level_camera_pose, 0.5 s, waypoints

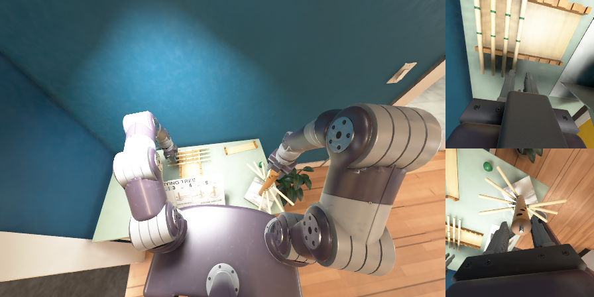R 234 608 293, 0 100 1, 70 0 -72, 47. L -308 808 482, 2 100 -1, 18 -1 -98, 23. Base. Camera 933, 0 82 57, 100 0 0
R559652323500600501570500428047 L423702371502600499518499402023 B500500500

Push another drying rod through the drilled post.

L413715373501600499518499402023
